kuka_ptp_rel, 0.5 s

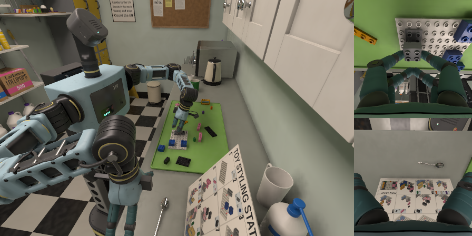R joints 100 67 -81 97 96 -108 -73, 466 -351 223, 0 0 -100, -25 97 0, 112, tips 19 -95 113, 19 94 113, -19 94 113, -19 -94 113. L joints 78 60 -85 118 -81 93 -17, 352 203 57, -30 -8 -95, 28 -96 0, 25, tips 19 20 130, 19 -22 131, -19 -5 126, -19 5 126. Torso joints 729. Base. Camera 646 -520 636, -31 77 -55, 93 37 0

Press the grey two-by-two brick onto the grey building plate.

L: PTP_REL {A1 -0.07, A2 -0.82, A3 -0.32, A4 -0.75, A5 -0.30, A6 0.41, A7 -0.29}
L: GRIP(10.4)
L: SET_thumb({thumb_x -0.9, thumb_y 0.4, thumb_z 0.6})
L: SET_index({index_x 1.0, index_y 0.9, index_z -0.9})
